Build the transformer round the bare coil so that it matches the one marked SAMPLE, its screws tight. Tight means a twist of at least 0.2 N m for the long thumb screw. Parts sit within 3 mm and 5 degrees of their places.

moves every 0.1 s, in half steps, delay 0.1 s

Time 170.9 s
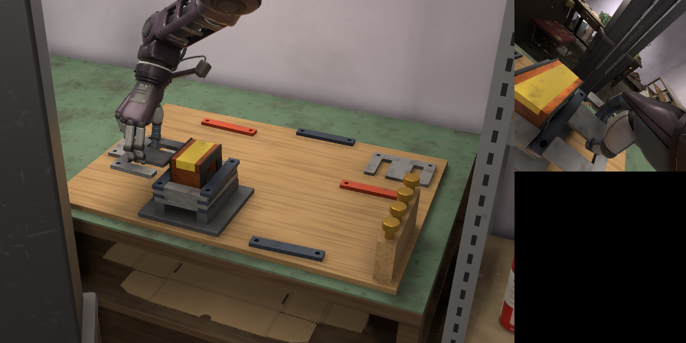C531 R458652517500600500462500407034t512516604i519562605m506562605r492536547l482535542e495569497

R506500496e504496502
Re502498502
R498496498
hold
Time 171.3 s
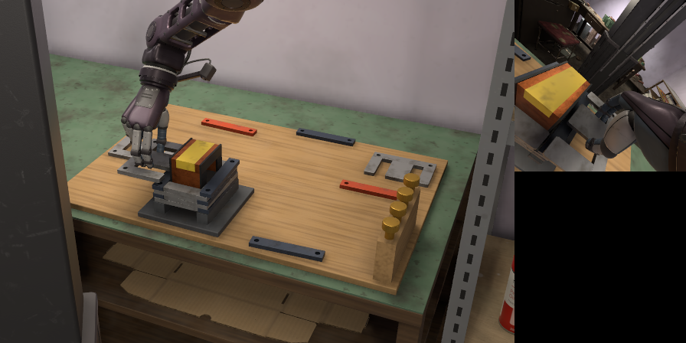C531 R460652517500600500463500407034t512516604i519562605m506562605r492536547l482535542e495568497

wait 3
R500500496500500502500
R504502494502500504500e508496500
R515500491e516488501
R525496487e522482501
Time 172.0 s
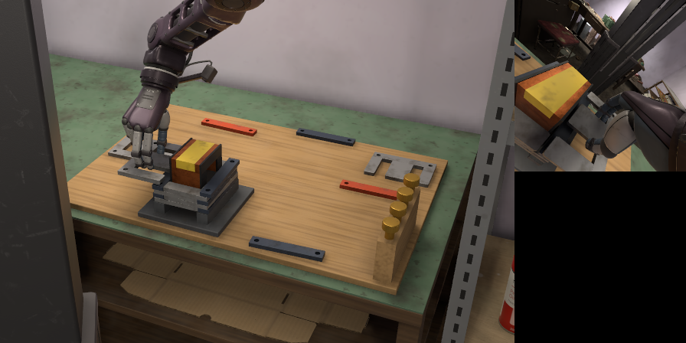C531 R460653516499600501463500407034t512516604i519562605m506562605r492536547l482535542e497567497

R531496486e524480499
R529498486e520486497
R519496489
R510496493
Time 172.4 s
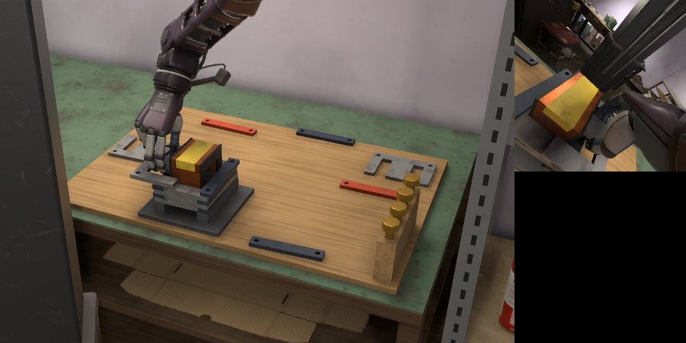C531 R466653514498600501463500407034t512516604i519562605m506562605r492536547l482535542e500565497

R504500496
R500502498
hold
hold
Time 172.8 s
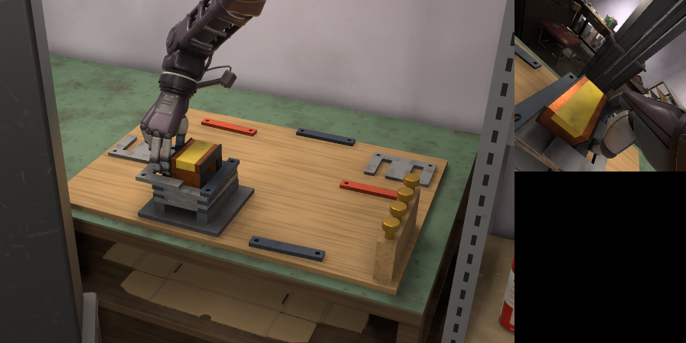C531 R468653513498600501463500407034t512516604i519562605m506562605r492536547l482535542e501565496

R498502500t502520495i500491498m499490497
Rt500501500i500500501m500499500
R498500498t500498500i500502500m500502500
Rt500496500i499504500m500504500
Rt500493500i500508500m500507500r500500501l500500501
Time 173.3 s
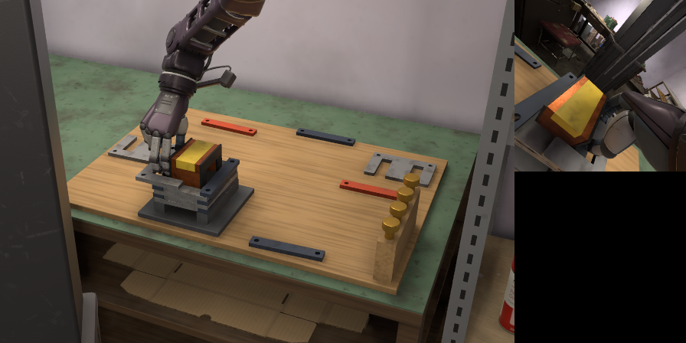C531 R468653513498600501463500407037t512514604i520563605m506563605r492536547l482535542e501565496

Ri500509500r500497503l500498504
Ri501509500r500498505l500499503
Rt501500500m499503500r500499503l501498505
Rt500502500i500502500r500500502
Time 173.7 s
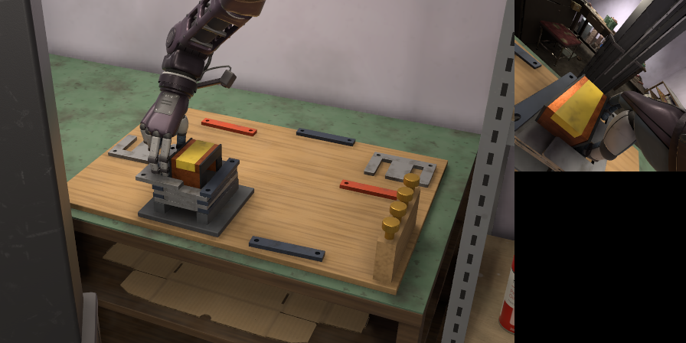C531 R468653513498600501463500407051t512507604i520572605m506569605r492534551l482534546e501565496

Ri500501500r500500502l501499503
R496492498500500498500t500502500
R496478498t500504500i500498500m500499500r500500503l500500502
R487476513498500498500t501510499i500494500m500494499r500500501l500501500e497486516
